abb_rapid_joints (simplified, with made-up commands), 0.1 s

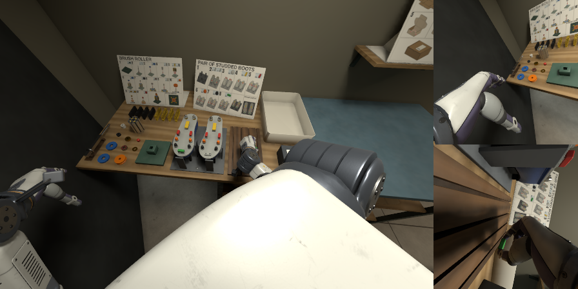R joints -31 15 8 123 -38 -63 5, 318 -475 42, -13 -78 -61, 99 -17 0, 13, tips 15 27 124, 15 67 125, 7 44 64, -10 41 57, -22 41 52. L joints 19 18 -10 135 12 -102 28, 497 198 253, 18 -9 -98, -98 -8 -18, 96, tips 15 12 123, 21 -106 124, 4 -106 125, -13 -107 122, -28 -104 102. Torso joints 817. Base. Head -40 54. Camera 106 -46 671, 45 -37 -81, -64 -77 0
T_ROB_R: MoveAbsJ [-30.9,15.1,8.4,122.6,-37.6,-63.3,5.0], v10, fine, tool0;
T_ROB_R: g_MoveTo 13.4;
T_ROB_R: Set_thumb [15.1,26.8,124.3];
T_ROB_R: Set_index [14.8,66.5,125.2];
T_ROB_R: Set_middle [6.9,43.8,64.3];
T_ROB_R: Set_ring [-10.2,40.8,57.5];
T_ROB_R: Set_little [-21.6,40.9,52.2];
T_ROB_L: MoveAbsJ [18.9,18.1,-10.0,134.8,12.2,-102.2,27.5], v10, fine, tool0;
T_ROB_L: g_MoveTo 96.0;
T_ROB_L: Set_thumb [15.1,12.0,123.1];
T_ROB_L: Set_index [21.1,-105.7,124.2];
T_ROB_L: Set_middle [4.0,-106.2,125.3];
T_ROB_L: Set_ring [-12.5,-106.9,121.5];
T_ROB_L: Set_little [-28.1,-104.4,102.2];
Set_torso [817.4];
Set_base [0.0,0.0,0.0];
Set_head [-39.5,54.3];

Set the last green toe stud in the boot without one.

T_ROB_R: MoveAbsJ [-34.9,20.4,13.0,129.6,-19.8,-62.9,1.0], v300, fine, tool0;
T_ROB_R: g_MoveTo 0.0;
T_ROB_R: Set_thumb [16.1,39.6,120.3];
T_ROB_R: Set_index [16.7,52.9,121.3];
T_ROB_R: Set_middle [6.9,44.8,62.7];
T_ROB_R: Set_ring [-10.4,41.0,57.3];
T_ROB_R: Set_little [-21.5,41.8,50.4];
